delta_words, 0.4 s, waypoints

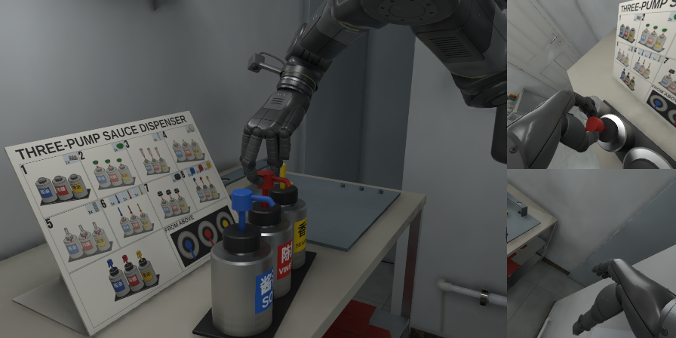R 652 51 1509, 0 100 0, -82 0 57, 96, tips 15 -12 123, 21 106 124, 4 106 125, -13 107 122, -28 104 102. L 18 215 727, -2 100 2, 60 -1 80, 20, tips 10 -27 124, 26 -60 125, 12 -63 124, -10 -43 56, -21 -42 51. Base. Camera 421, 0 27 96, 100 0 0

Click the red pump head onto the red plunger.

R left 1 tipaway 0t500500500 L right 2 down 11 tipright 1 close 14t511453475i494523489m494521490r499500499l500500500 B500500500
